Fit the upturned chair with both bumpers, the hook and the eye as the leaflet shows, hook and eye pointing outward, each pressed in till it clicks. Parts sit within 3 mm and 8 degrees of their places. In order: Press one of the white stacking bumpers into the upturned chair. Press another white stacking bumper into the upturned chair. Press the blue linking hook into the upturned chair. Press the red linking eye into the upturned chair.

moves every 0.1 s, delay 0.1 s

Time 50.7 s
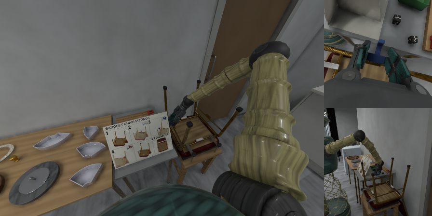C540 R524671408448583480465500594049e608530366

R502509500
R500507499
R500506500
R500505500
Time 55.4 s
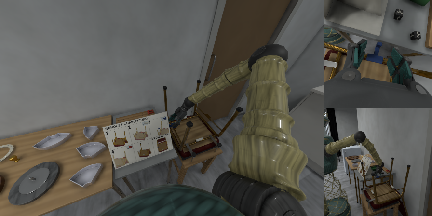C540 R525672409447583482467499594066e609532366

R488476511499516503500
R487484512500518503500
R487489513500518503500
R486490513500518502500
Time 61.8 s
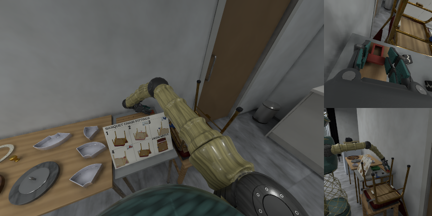C540 R467681454574561529536500407049e498571377

R500500499
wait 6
R500501500
hold
hold
R500495500
R501488500
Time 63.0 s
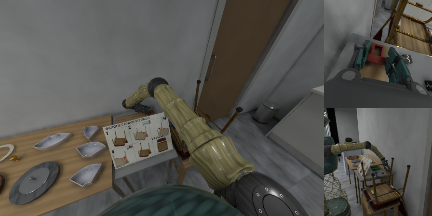C540 R467681454574561529536500407049e498571377

R502481501
R503478501
R505477502
R506480502
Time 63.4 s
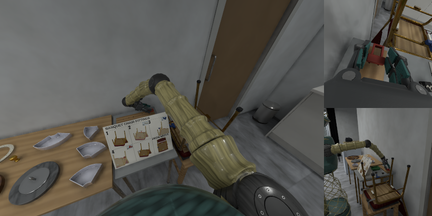C540 R468674454574561529537500407049e500565378

R504487501
hold
hold
hold
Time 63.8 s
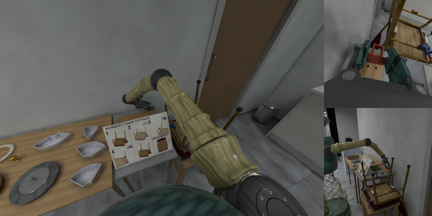C540 R469668455574561529537500407049e502560378

R508488493499499500500
R517477485
R528474478499499501500
R536479473498499502500
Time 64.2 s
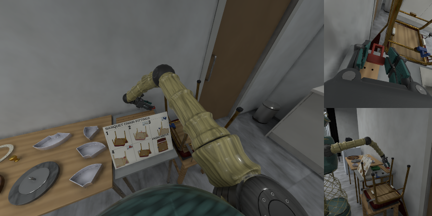C540 R473664452573561530538500407049e506553378

R541484473497498502500
R545486475497498501500
R547488478497498500500
R549489482498499500500
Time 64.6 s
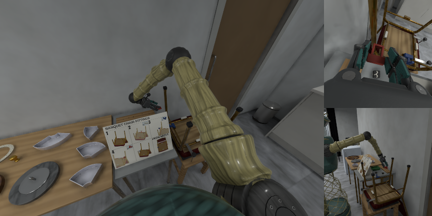C540 R490656441571564531542498409049e523535379

R551491488499498501500
R553492493499498501500
R553494497499498500500
R552495500
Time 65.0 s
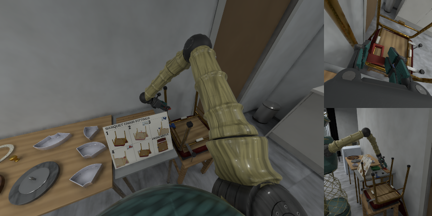C540 R512652436569565532545497411049e542524378

R552496503501499500500
R553497505501499500500e536490494
R552499506
R551500506
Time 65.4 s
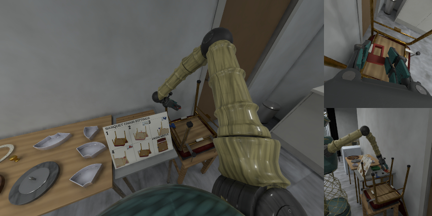C540 R535651438568565534547498412049e559520376

R552501506
R552501505501501500500
R553502504501502500500
R552503503500502500500
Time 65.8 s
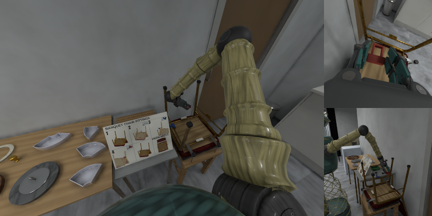C540 R558651441568565534546498411049e575519373

R552504504500502500500
R552505503501503499500
R552505502501503499500
R552505503501503499500
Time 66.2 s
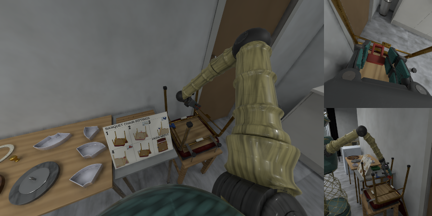C540 R581653443569565532543498410049e590520370

R553506502501503498500
R551508501501503498500
R548512501502503498500
R544516501502503498500
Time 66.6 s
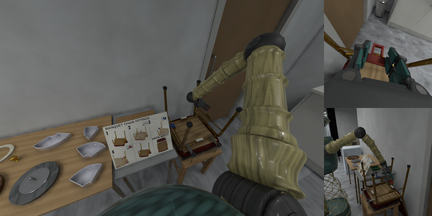C540 R604657444572563529539499408049e601524366

R530520500e506514503
R516522499
R505514499
hold
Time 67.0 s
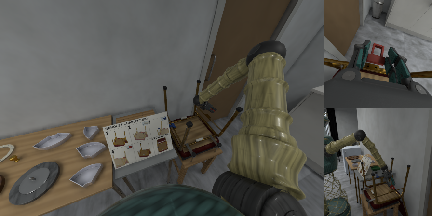C540 R618665445574562528536499407049e605530367

hold
hold
R499499500500501500500
R498503499
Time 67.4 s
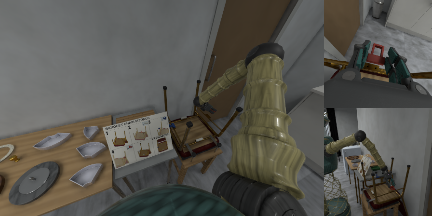C540 R619666445574562528536500407049e606531368

R495509498501500499500
R493514497
R493516498
R496513498
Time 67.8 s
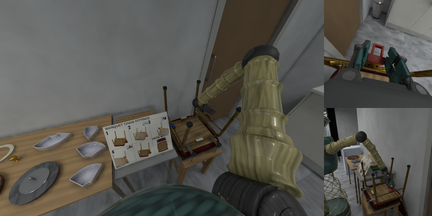C540 R617670444574561528536500407049e603534370

R498510498
R499507499
R499506499
R499505500
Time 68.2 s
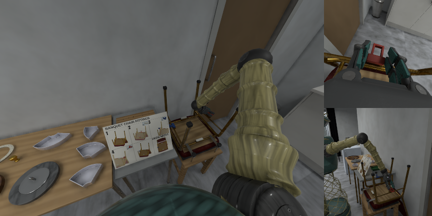C540 R616675444574561528536500407049e602537372

R500504500
R500503500
R500501499
hold
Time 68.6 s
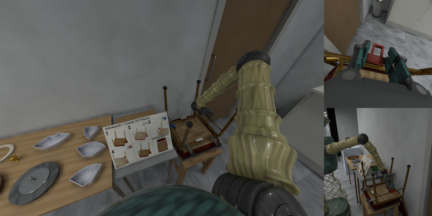C540 R616678444574561528536500407049e601539373

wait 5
R499498499
hold
hold
hold
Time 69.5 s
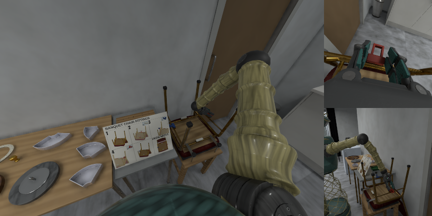C540 R616677444574561528536500407049e602539372

R500500499
R500503499
R500504499
R500505499
R500505499
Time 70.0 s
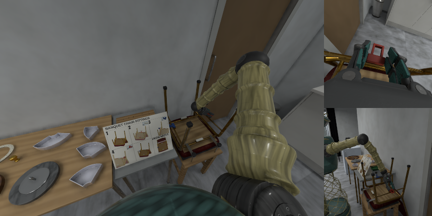C540 R616678444574561528536500407049e601540373

R500507499
R500510499
R500512499
R500501501500500500500
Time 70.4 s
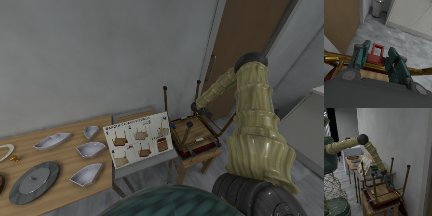C540 R616679444575560529536500407049e601541374

R500501500
hold
hold
hold
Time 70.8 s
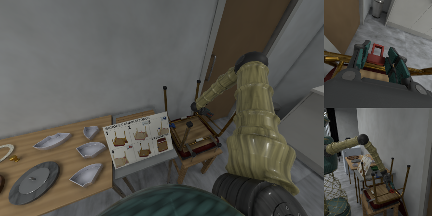C540 R616679444575560529536500407049e601540373

hold
R500499499500500501500
R500497499
R500496499
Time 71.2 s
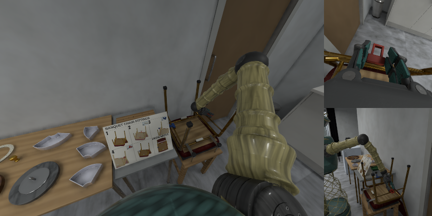C540 R616679444575560529536500407049e601540373

hold
hold
R499497499500500501517
R499498499
hold
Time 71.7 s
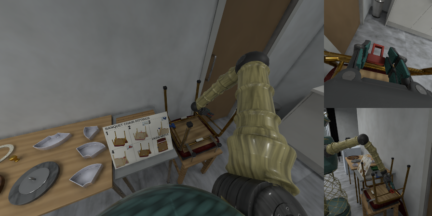C540 R616679443574560529535501407054e601540373

hold
hold
hold
hold
R499489499
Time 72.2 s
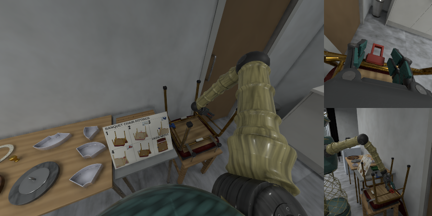C540 R616678443574561529535501407066e602540373

R499479499
R498469497
R495463493500500500540
R489460487500501499540
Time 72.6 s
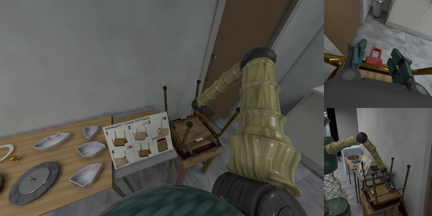C540 R616671443574561529536501407066e604534370

R484461481499501499540
R481467477499500500535
R480473474500500500500
R482480476e494480492
